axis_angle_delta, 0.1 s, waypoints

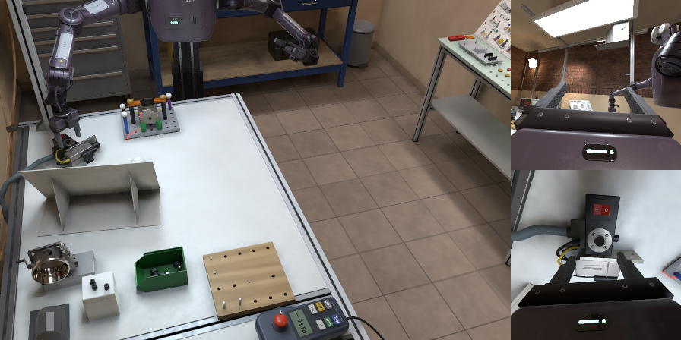R 549 -488 87, 0 0 -100, -77 64 0, 78. L 250 444 319, 45 -69 57, -84 -55 0, 110. Base. Camera 2182 13 1282, -75 12 -65, 13 99 3

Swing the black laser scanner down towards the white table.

right position: -0.1 0.0 -0.6
left position: 0.0 -0.1 0.0; rotation: 0.30 0.94 -0.15 0.2
base: 0.0 0.0 0.0
